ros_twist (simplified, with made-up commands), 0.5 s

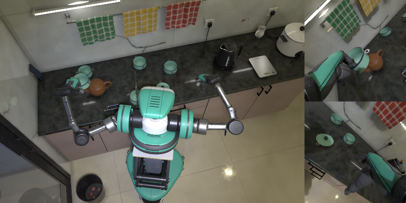R 419 -298 1045, 0 1 -100, 90 43 1, 96, tips 15 -12 123, 21 106 124, 4 106 125, -13 107 122, -28 104 102. L 239 545 1147, 23 1 -97, -97 -4 -23, 0, tips 14 -39 123, 23 -49 125, 5 -50 125, -10 -43 56, -22 -41 51. Base. Camera -648 -70 2518, 52 6 -85, 11 -99 -1

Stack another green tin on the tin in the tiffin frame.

right_twist: {linear: {x: 0.000, y: 0.000, z: 0.000}, angular: {x: 0.00, y: 0.00, z: 0.00}}
right_gripper: {position: 0.096}
right_thumb: {thumb_x: 0.000, thumb_y: 0.000, thumb_z: 0.000}
right_index: {index_x: 0.000, index_y: 0.000, index_z: 0.000}
right_middle: {middle_x: 0.000, middle_y: 0.000, middle_z: 0.000}
right_ring: {ring_x: 0.000, ring_y: 0.000, ring_z: 0.000}
right_little: {little_x: 0.000, little_y: 0.000, little_z: 0.000}
left_twist: {linear: {x: 0.059, y: -0.173, z: 0.040}, angular: {x: 0.00, y: -0.01, z: -0.64}}
left_gripper: {position: 0.000}
left_thumb: {thumb_x: 0.000, thumb_y: 0.000, thumb_z: 0.000}
left_index: {index_x: 0.000, index_y: 0.000, index_z: 0.000}
left_middle: {middle_x: 0.000, middle_y: 0.000, middle_z: 0.000}
left_ring: {ring_x: 0.000, ring_y: 0.000, ring_z: 0.000}
left_little: {little_x: 0.000, little_y: 0.000, little_z: 0.000}
cmd_vel: {linear: {x: 0.000, y: 0.000}, angular: {z: 0.000}}
